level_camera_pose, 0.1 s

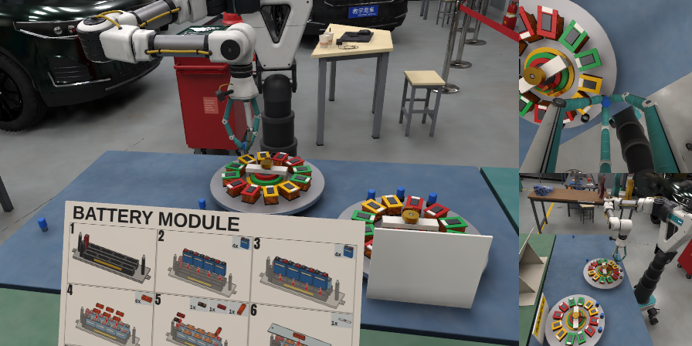R -60 496 1039, 0 100 0, -30 0 95, 11, tips 0 -12 199, 12 7 199, -9 5 199. Base. Camera 573, -2 49 87, 100 4 0
R485624510500600500470500595011t500500500i500500500m500500500 B500500500

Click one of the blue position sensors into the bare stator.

R488625511501600500466500594000t500514495i482488492m516490493
